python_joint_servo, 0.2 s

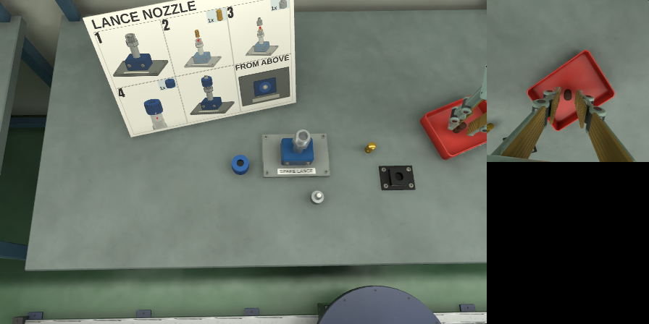R joints 6 40 128 0 12 -165, 618 -64 49, 0 0 -100, -36 -93 0, 34. Torso joints 161. Camera 276 473 894, 30 -1 -96, -3 -100 0
arm.servo_j([0.109, 0.696, 2.239, 0.005, 0.208, -2.887])
arm.gripper.move(0.034)
torso.move(0.161)

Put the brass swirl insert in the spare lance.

arm.servo_j([0.109, 0.674, 2.240, 0.004, 0.227, -2.887])
